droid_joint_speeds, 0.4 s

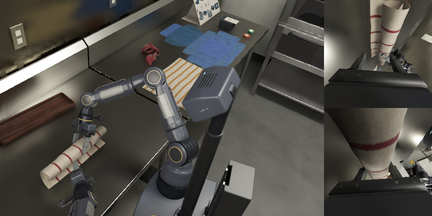R joints 23 43 34 86 -4 60 -61, 510 -99 80, -8 62 -78, -91 26 31, 58. L joints 37 34 48 134 -35 -17 -98, 434 25 98, 52 -74 -43, 50 -14 85, 72. Torso joints 522. Base. Camera 5 654 1160, 15 -73 -67, -94 -31 12

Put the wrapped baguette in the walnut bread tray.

[-0.03, -0.03, -0.06, -0.16, -0.26, -0.38, -0.23, 0.50, 0.55, 0.07, 0.54, -0.11, -0.30, 0.39, 0.20, 0.35, 0.000, 0.000, 0.000, 0.000]
